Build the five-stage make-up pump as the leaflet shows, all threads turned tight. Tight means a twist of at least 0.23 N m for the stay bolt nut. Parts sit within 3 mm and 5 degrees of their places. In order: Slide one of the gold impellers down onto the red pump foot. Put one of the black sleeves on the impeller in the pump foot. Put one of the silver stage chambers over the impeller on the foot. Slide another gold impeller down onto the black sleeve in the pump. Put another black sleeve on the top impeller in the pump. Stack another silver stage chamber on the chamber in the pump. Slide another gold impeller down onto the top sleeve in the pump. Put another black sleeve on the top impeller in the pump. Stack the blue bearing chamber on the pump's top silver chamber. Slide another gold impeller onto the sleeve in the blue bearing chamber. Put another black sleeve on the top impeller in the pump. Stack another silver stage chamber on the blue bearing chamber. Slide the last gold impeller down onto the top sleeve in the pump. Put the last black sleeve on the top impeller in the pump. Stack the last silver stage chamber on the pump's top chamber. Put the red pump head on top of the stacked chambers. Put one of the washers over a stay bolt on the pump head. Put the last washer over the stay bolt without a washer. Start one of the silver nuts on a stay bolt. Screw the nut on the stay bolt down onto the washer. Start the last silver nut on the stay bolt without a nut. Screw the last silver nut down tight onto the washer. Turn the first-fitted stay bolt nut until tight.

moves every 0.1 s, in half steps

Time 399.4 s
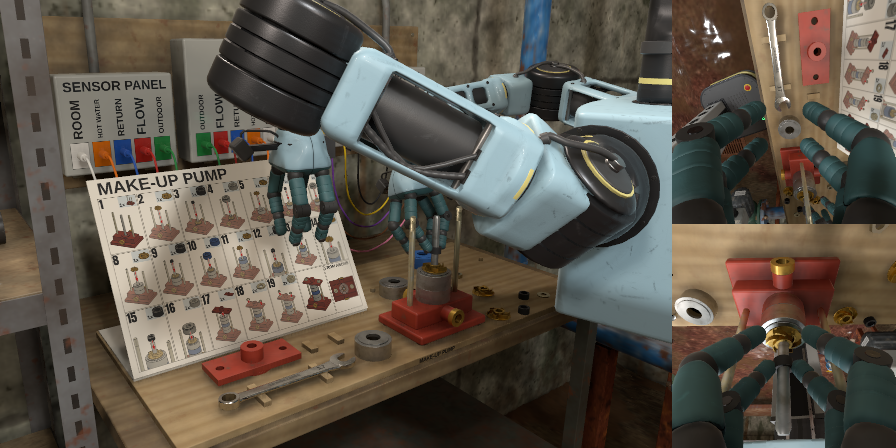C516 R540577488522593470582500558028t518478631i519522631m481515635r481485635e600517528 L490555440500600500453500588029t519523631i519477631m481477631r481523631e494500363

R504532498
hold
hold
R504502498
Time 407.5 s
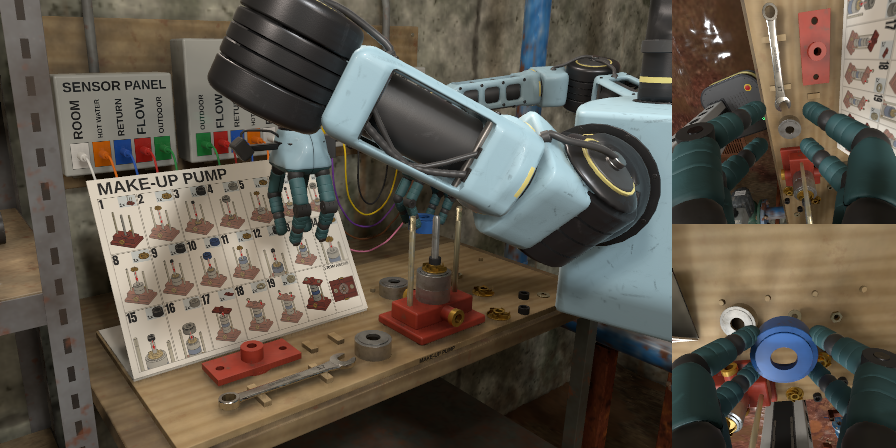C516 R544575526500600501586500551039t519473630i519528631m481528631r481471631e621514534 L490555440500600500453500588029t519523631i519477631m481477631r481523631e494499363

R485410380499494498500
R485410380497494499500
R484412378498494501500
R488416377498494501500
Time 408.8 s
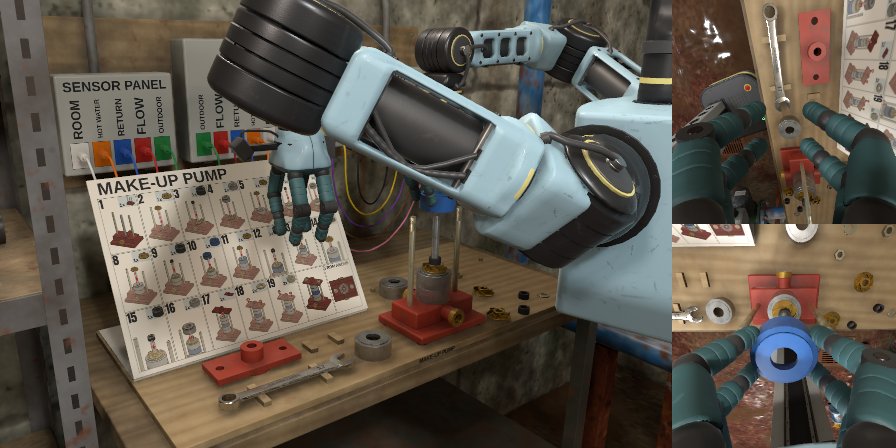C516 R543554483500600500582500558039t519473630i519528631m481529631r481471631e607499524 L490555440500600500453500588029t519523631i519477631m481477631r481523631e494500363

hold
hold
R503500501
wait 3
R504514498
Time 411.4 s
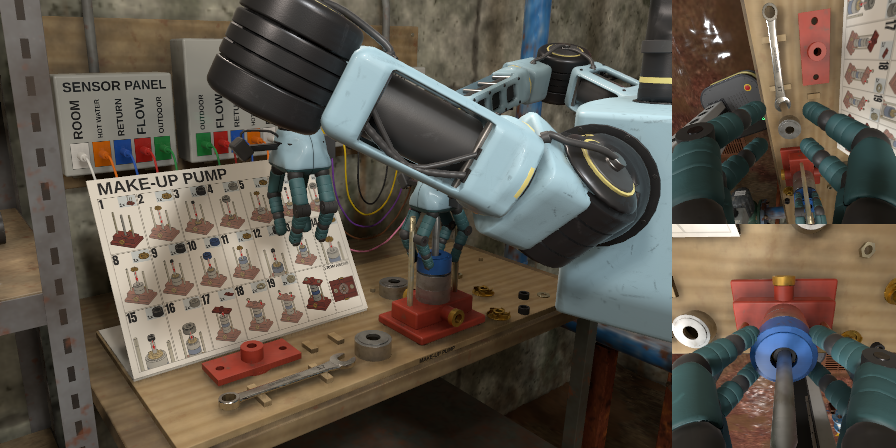C516 R543580483500600500582500558039t519473631i519528630m481528631r481471631e603509527 L490555440500600500453500588029t519523631i519477631m481477631r481523631e494499363

Ri501478493m501477493r501524492
Ri501478493m501477493r501524492
Ri501478493m501477493r501524492
Ri501478493m501477493r501524492
R502500499t500509498i501483495m501482495r501518495
R502500499502500499500t500503500i500494499m500494499r500506499
R502500499501498497500t500499500i500501500m500501500r500499500
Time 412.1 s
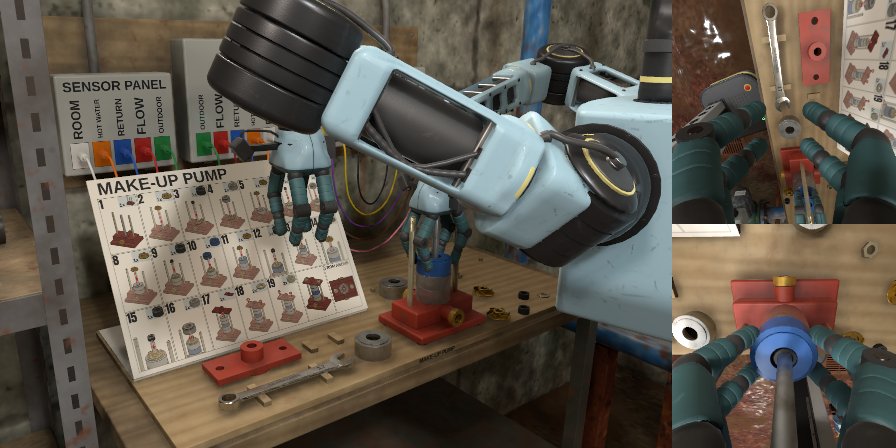C516 R542581483499600500582501558040t519473631i519528630m481529631r481471631e603509527 L490555440500600500453500588029t519523631i519477631m481477631r481523631e494499363

Rt500497500i500503500m500503500r500497500
R502496499t500495500i500505500m500505500r500495500
R502476499
R502448499500502500500i500502500r500498500
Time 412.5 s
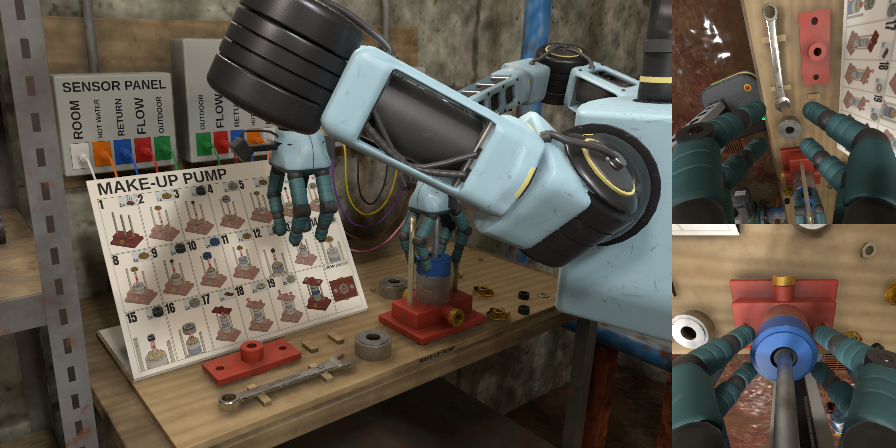C516 R542580483501600500581499559048t519468631i519533631m481533631r481467631e603508527 L490555440500600500453500588029t519523631i519477631m481477631r481523631e494499363

R502410499t500498500i500501500r500499500
R504380500i500501500
R504366505500502500500
R507368512500504500500t500499500
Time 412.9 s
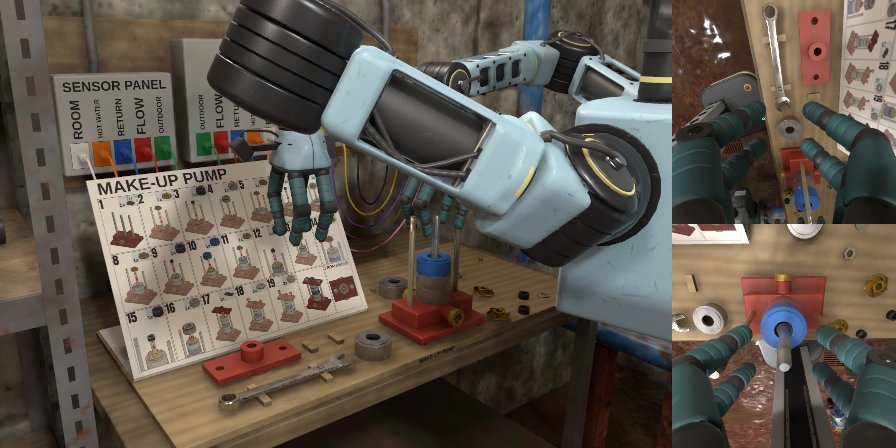C516 R542566484500600500582500558051t519466631i519533631m481534631r481466631e606503526 L490555440500600500453500588029t519523631i519477631m481477631r481523631e494499363

R511396526500506500500
R517434538500508500500e533480501
R524488559500512500500
R530534574502516499500
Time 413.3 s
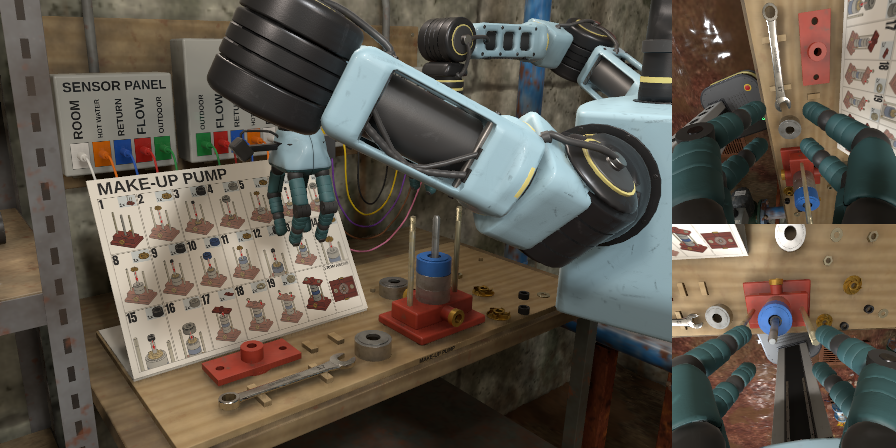C516 R544550488500600500584500555052t519466631i519534631m481534631r481466631e612499526 L490555440500600500453500588029t519523631i519477631m481477631r481523631e494499363

R537572584502520499500
R545596587500518500500
R555608581500514500500
R564612572500508500500
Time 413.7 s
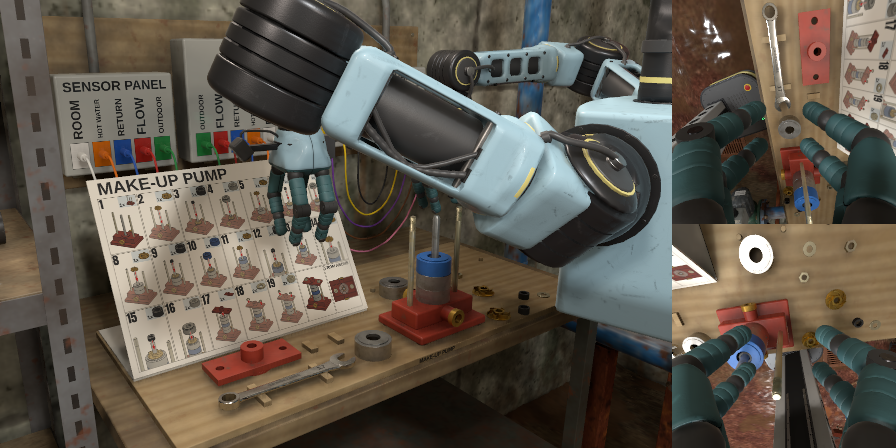C516 R551564504500600500589500545052t519466631i519534631m481534631r481466631e622507532 L490555440500600500453500588029t519523631i519477631m481477631r481523631e494499363

R572614565e576554519
R573616558502498499500
R572614554502496499500
R567610549502494499500
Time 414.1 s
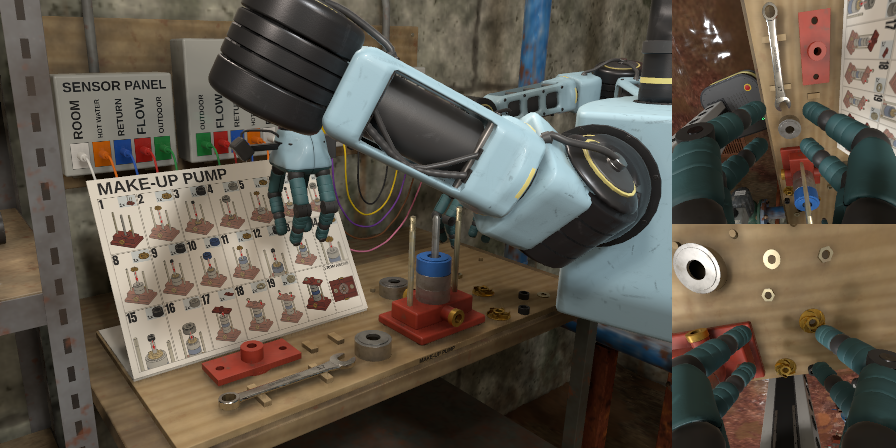C516 R563583514500600500590500545052t519466631i519534631m481534631r481466631e635516535 L490555440500600500453500588029t519523631i519477631m481477631r481523631e494500363

R554594540
R538574527502496499500
R522544515
hold
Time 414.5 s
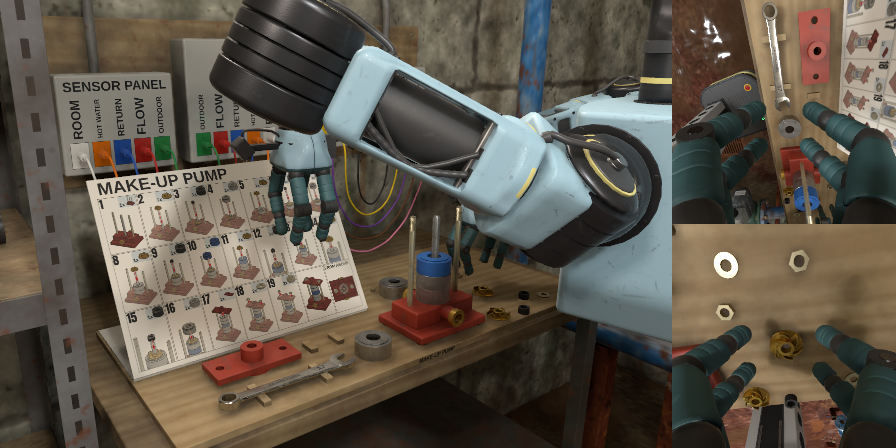C516 R570597520501600500588500547052t519466631i519534631m481534631r481466631e642523535 L490555440500600500453500588029t519523631i519477631m481477631r481523631e494500363

hold
R501498497500500500500
R501498497
hold
R499506498t500503500i500496500m500496500r500504500
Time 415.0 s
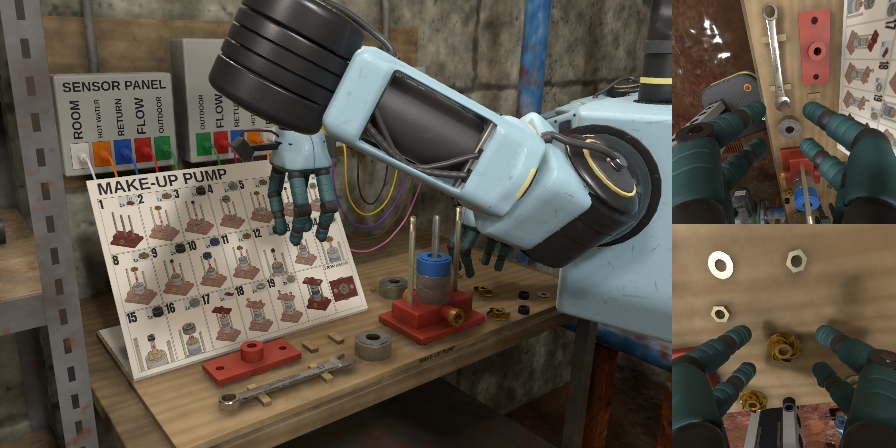C516 R570598520501600500588499547052t519466631i519534631m481534631r481466631e642523535 L490555440500600500453500588029t519523631i519477631m481477631r481523631e494500363

R499516498t500507499i500489499m500489499r500511499
R501528497499500503500t500503500i500495500m500495500r500505500
R501536497t500499500i500502500m500501500r500499500
R501540497i500505501
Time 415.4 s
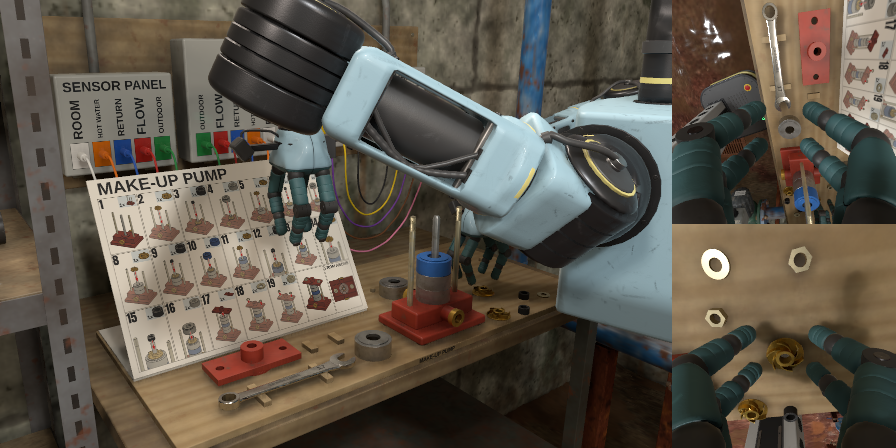C516 R570603520500600500588500547044t519469631i519529630m481529631r481471631e642524535 L490555440500600500453500588029t519523631i519477631m481477631r481523631e494500363

R502536499
R501528497
hold
R501506497r500499500
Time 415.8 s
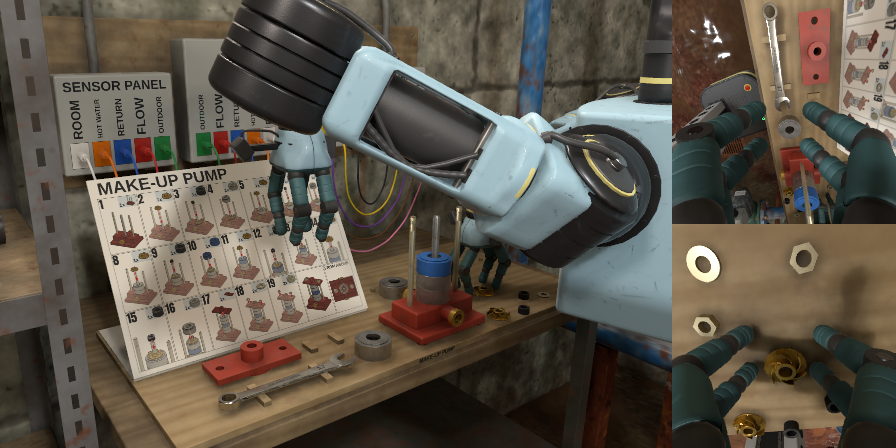C516 R570607520500600500588501547048t519468631i519532631m481532631r481468631e641526535 L490555440500600500453500588029t519523631i519477631m481477631r481523631e494500363

hold
hold
Rm500492500r500508500
Rm500487501r500513501
Rr500513501
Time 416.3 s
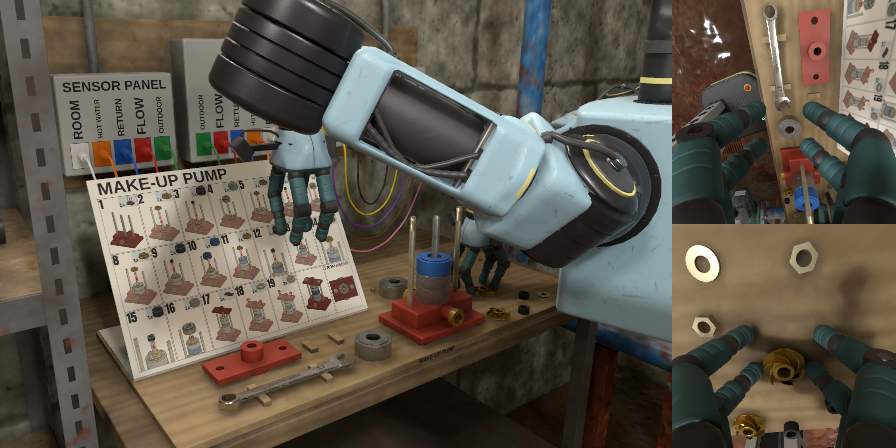C516 R570607520499600500588501547048t519467631i519532631m481526631r481474632e641526535 L490555440500600500453500588029t519523631i519477631m481477631r481523631e494500363

Rm500488500r500511500
Rm500485498r500515498
Rm500484497r500516497
Rm500485497
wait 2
R499480498502500499500
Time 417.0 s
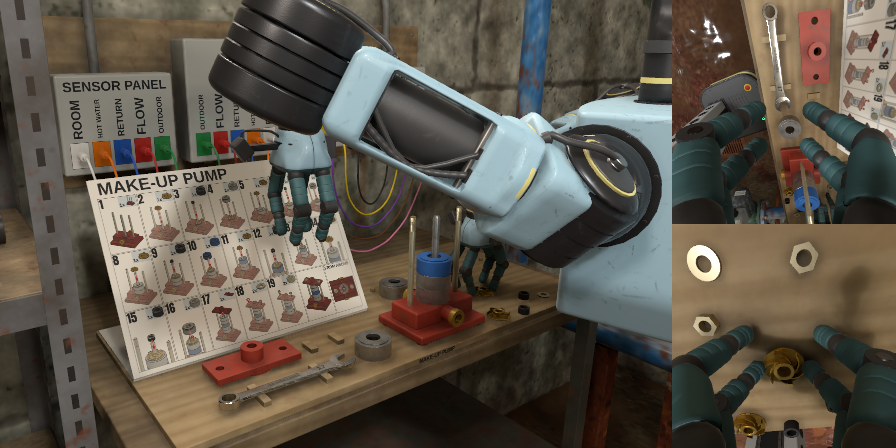C516 R570607520500600500588501547048t519467631i519532631m481525633r481475633e641526535 L490555440500600500453500588029t519523631i519477631m481477631r481523631e494500363

R493456494e493478499
R474424485
R455404476502498499500
R436394464
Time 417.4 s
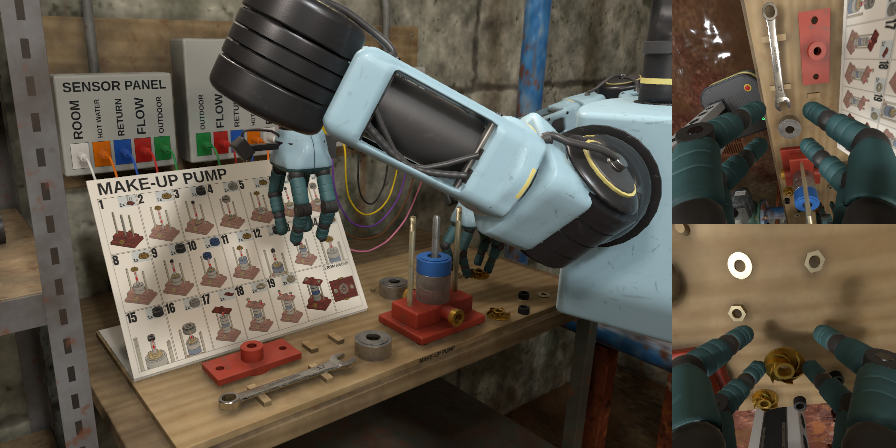C516 R565595517500600501588500547048t519467631i519532631m481525633r481475633e638522535 L490555440500600500453500588029t519523631i519477631m481477631r481523631e494500363

R428392460499496498500
R424392455
R425392452498494501500
R424392450498492501500e421444478
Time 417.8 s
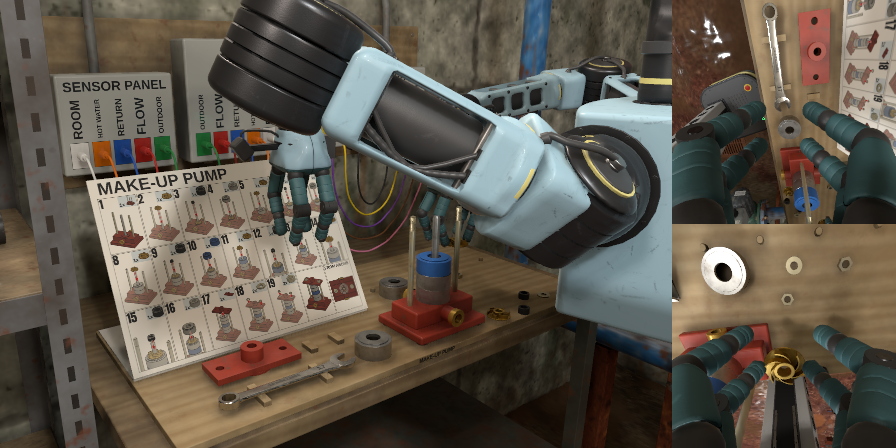C516 R552577510501600500587499549048t519467631i519532631m481525633r481475633e626514534 L490555440500600500453500588029t519523631i519477631m481477631r481523631e494500363

R427392447500492500500e421446474
R431396443500490500500e423448468
R441404434500490500500e430454465
R461422421499490503500
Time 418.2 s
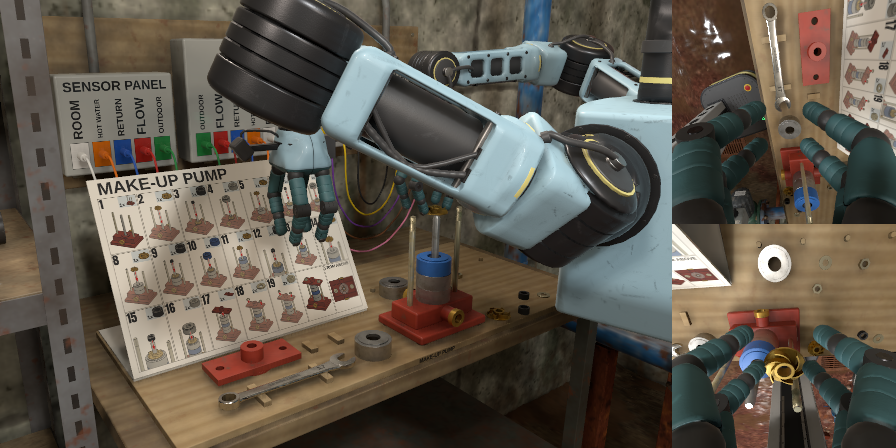C516 R541560501501600500584499554048t519467631i519532631m481525633r481475633e613505529 L490556440500600500453500588029t519523631i519477631m481477631r481523631e494499363

R480444410499490503500
R497472418500492500500
R505494437500494500500
R506504463
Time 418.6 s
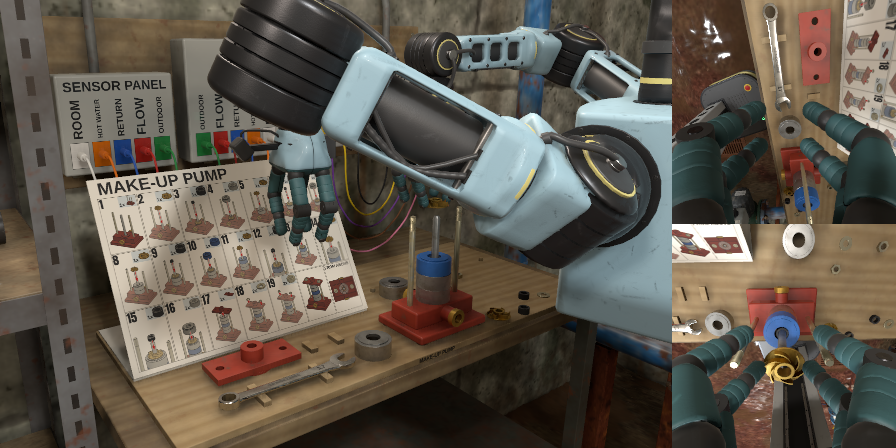C516 R540555488501600501582499558048t519467631i519532631m481525633r481475633e607501525 L490555440500600500453500588029t519523631i519477631m481477631r481523631e494500363

hold
hold
hold
R504498498
hold
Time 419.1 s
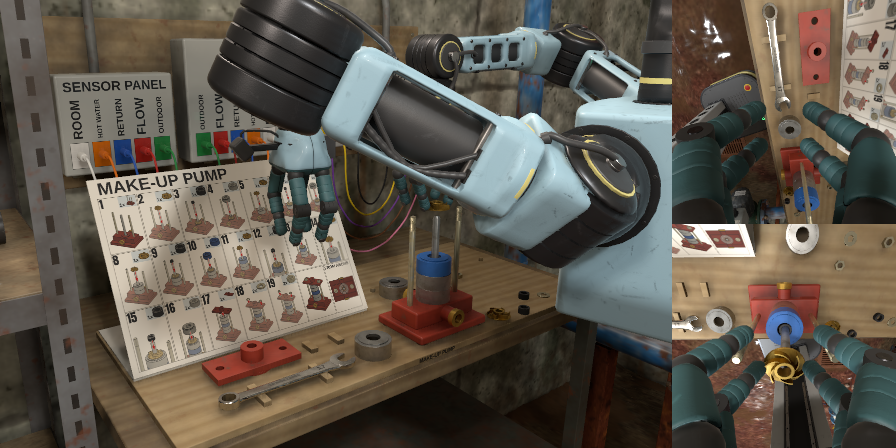C516 R540556487500600500581499558048t519467631i519532631m481525633r481475633e606501524 L490555440500600500453500588029t519523631i519477631m481477631r481523631e494500363

R504504500
R505514502498500501500
R505524502
R503526501
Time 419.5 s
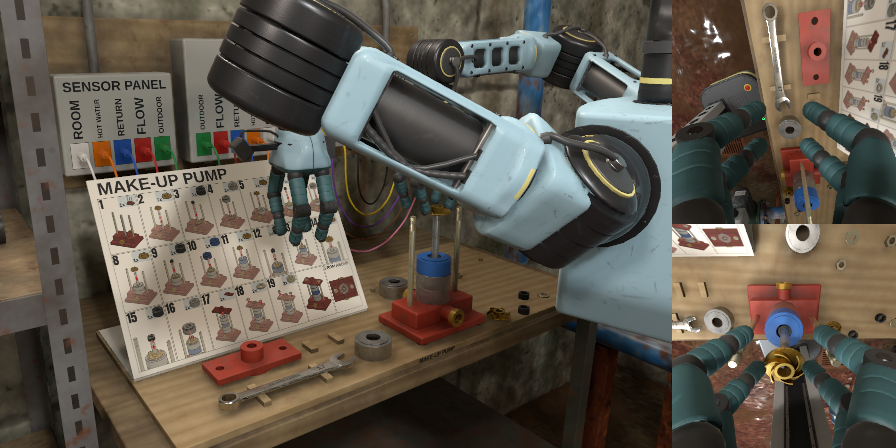C516 R540558487500600500581500558048t519467631i519532631m481525633r481475633e606501525 L490555440500600500453500588029t519523631i519477631m481477631r481523631e494500363

R502522499
R502512499
hold
hold
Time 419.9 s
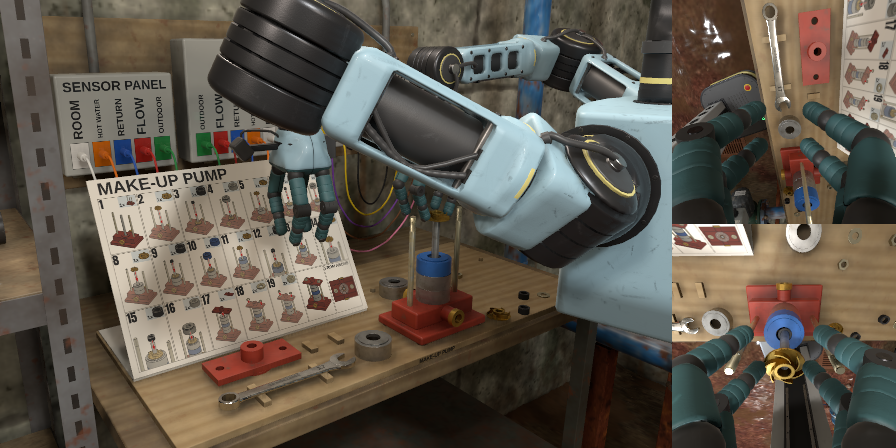C516 R540560487500600500582500558048t519467631i519532631m481525633r481475633e606503525 L490555440500600500453500588029t519523631i519477631m481477631r481523631e494500363

hold
Rm500492499r500508499
R504498498m500499500r500499500
Rt500501500i500499500m500501500
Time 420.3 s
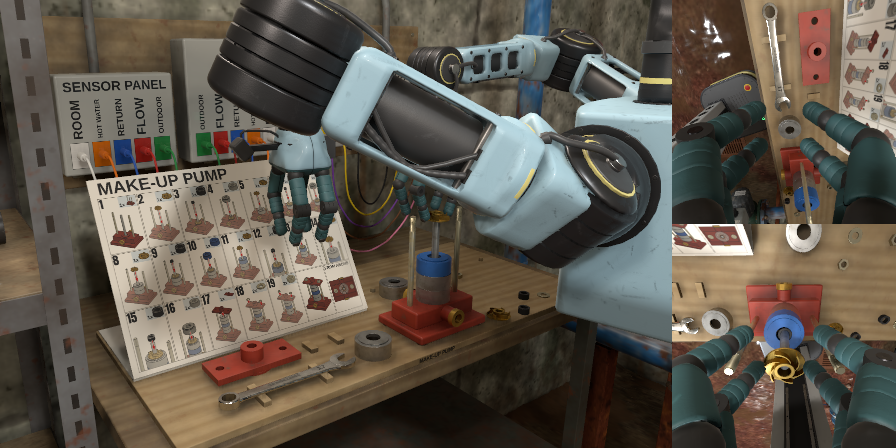C516 R540560487500600499582500558048t519467631i519532631m481526634r481474634e606503525 L490555440500600500453500588029t519523631i519477631m481477631r481523631e494500363

Rt500504500i500497500
R502494499
R502490499
R502484499
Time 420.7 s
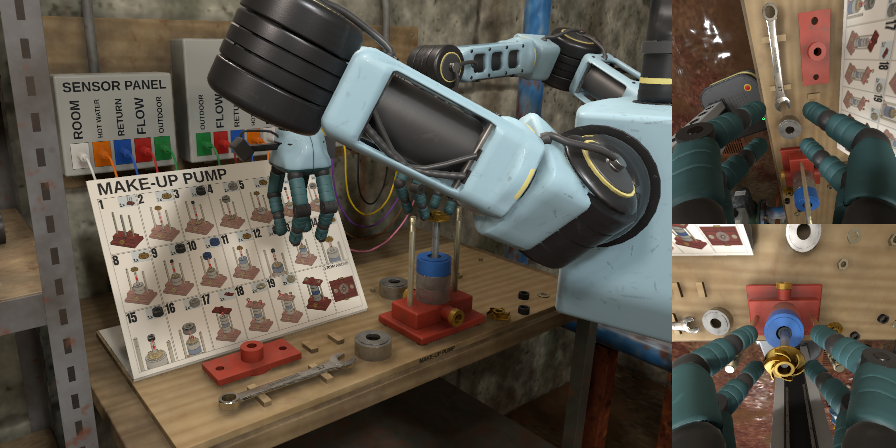C516 R540559487500600500581500558042t519471631i519530631m481527634r481474634e606502525 L490555440500600500453500588029t519523631i519477631m481477631r481523631e494500363

R503482501i500499500m500499500
R503486501m500502499r500498499
Rm500505498r500495498
Rm500503498r500496498
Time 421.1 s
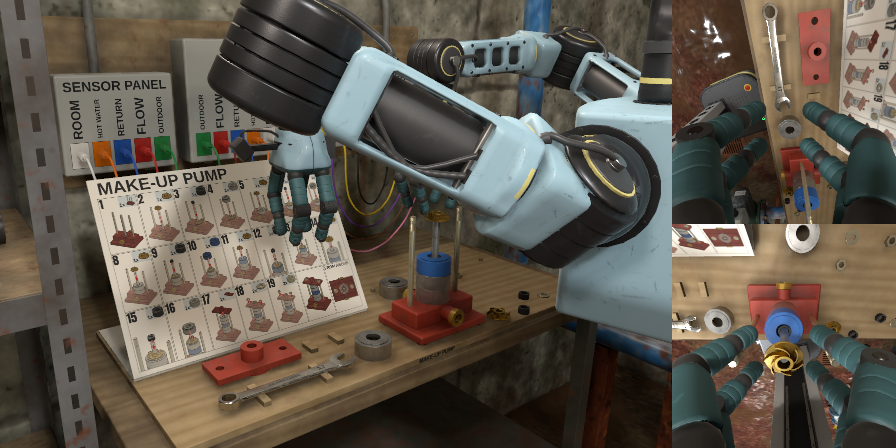C516 R540557487500600500581500558042t519471631i519529631m481529633r481472632e606502525 L490555440500600500453500588029t519523631i519477631m481477631r481523631e494500363

Rr500498499
Rm500499499r500500499
hold
R502500499497500499500t500511501i500488500m500487500r500513500
R500502500493500494500t500512500
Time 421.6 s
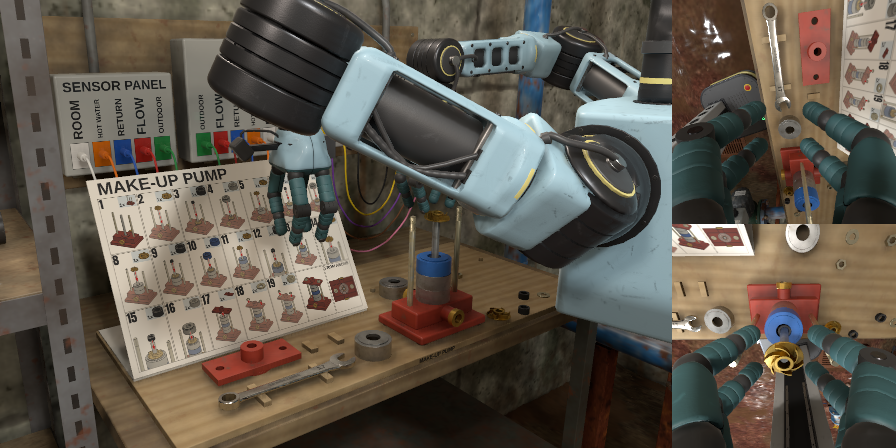C516 R540558487501600499581500558032t519476631i519525631m481524632r481475632e606502525 L490555440500600500453500588029t519523631i519477631m481477631r481523631e494500363

R500502500488500492500t500512500i500488500m500488500r500512500
R500504500484500489500t500510497i500485495m500485495r500515495
R501504502482500488500t500503500i500496500m500497500r500503500
R503504501484500488500t500510496i500485494m500484493r500516493
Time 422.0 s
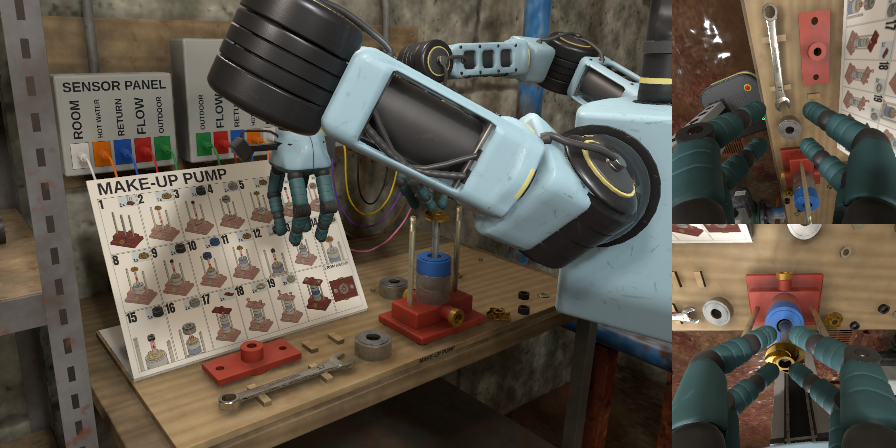C516 R540558487507599490581500558009t519486630i519512630m481512630r481488630e605504526 L490555440500600500453500588029t519523631i519477631m481477631r481523631e494500363

R503504501484500488500t500498502i500503502m500503502r500497502
R502504499484500488500t500497501
R502506499484500489500m500508503r500492503
R502508499487500490500
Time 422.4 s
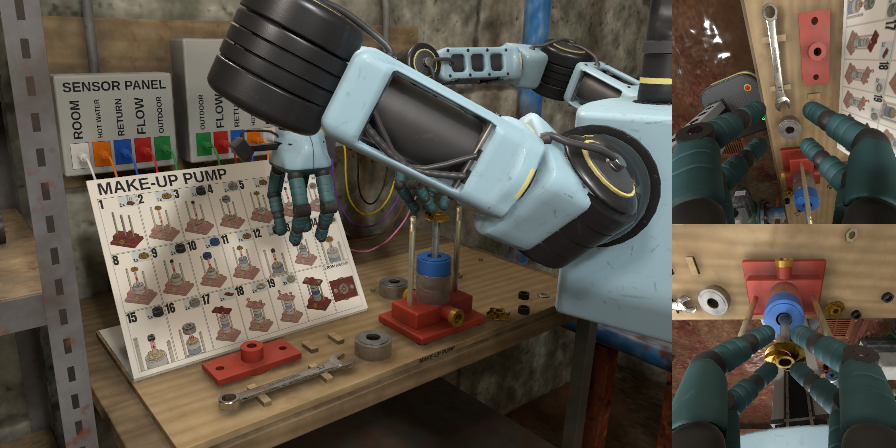C516 R540559487513597482582500558012t519485631i519513631m481513631r481487631e603507526 L490555440500600500453500588029t519523631i519477631m481477631r481523631e494500363

R503510501488500492500
R503512501490500493500
R504516498489500494500
R504518498490500493500
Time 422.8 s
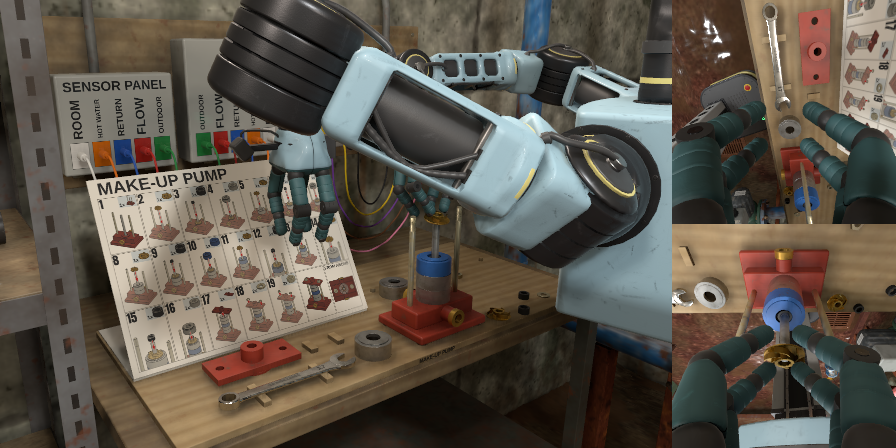C516 R540561487518595474581500558014t519484631i519515631m481514630r481485631e602509527 L490555440500600500453500588029t519523631i519477631m481477631r481523631e494500363

R504520498490500493500m500502501
R502526499490500493500
R502538499m500503501e492514501
R502554499497500497500
